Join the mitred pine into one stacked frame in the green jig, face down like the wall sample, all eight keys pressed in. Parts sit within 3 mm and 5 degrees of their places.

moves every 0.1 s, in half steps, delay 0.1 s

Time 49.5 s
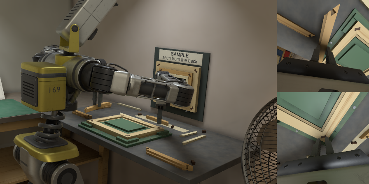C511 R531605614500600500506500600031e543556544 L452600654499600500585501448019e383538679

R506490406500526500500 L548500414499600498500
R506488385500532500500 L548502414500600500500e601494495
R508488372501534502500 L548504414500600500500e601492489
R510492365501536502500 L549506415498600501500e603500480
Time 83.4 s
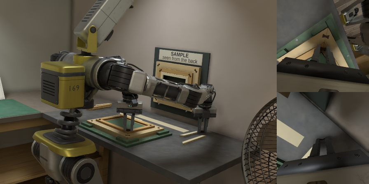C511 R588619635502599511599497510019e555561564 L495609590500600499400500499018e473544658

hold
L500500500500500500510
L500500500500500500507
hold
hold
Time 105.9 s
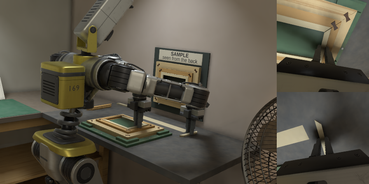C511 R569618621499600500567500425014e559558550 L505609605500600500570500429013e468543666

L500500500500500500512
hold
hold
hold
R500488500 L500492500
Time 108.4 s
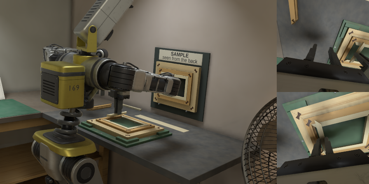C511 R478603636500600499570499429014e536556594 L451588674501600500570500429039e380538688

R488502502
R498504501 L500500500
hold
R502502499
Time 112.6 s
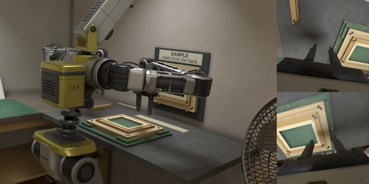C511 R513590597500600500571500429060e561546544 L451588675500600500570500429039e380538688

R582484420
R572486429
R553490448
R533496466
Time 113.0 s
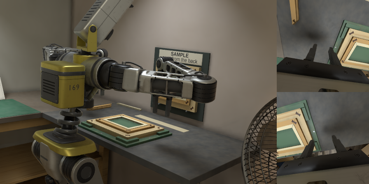C511 R531586579499600500571500429060e556544513 L451588674500600500570500429039e380538688

R519498486
hold
R500500500
hold
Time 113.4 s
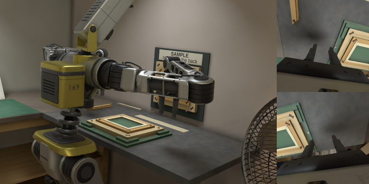C511 R535585575499600500571500429060e553543506 L451588675500600500570500429039e380538688

R500500500
hold
hold
hold
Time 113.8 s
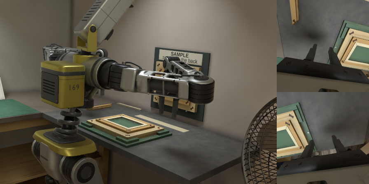C511 R535585575500600500571500429060e553543507 L451588675500600500570500429039e380538688

hold
hold
hold
hold
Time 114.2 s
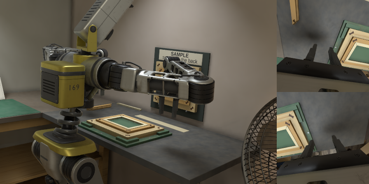C511 R535585575500600500571500429060e553543507 L451588675500600500570500429039e380538688

done
